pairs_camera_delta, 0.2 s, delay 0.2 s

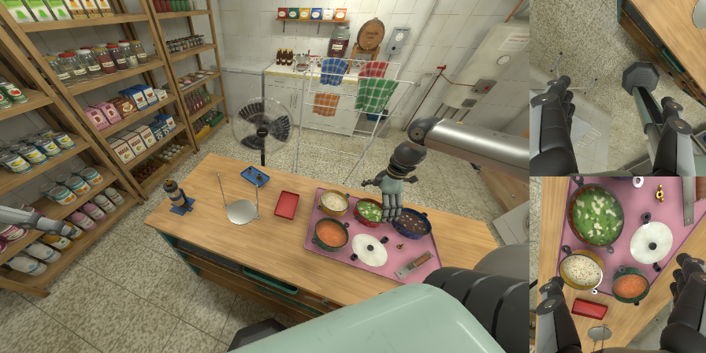R 435 97 695, 0 71 70, 13 69 -71, 126, tips 0 -88 137, 23 86 139, 0 86 139, -23 86 139. L -449 117 317, 0 71 71, 96 -20 19, 126, tips 0 76 145, 23 -74 147, 0 -74 147, -23 -74 147. Base. Head -16 45. Camera 755, 0 -71 -71

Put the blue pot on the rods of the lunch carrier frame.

R: position x=+96 y=+28 z=+30 rotation rx=+0.3 ry=-11.4 rz=-11.7 thumb thumb_x=+0 thumb_y=+0 thumb_z=+0 index index_x=+0 index_y=+0 index_z=+0 middle middle_x=+0 middle_y=+0 middle_z=+0 ring ring_x=+0 ring_y=+0 ring_z=+0 | L: position x=+0 y=+0 z=+0 | base forward=+0 left=+0 turn_left=+0.0 | head pan=+0.1 tilt=+0.0
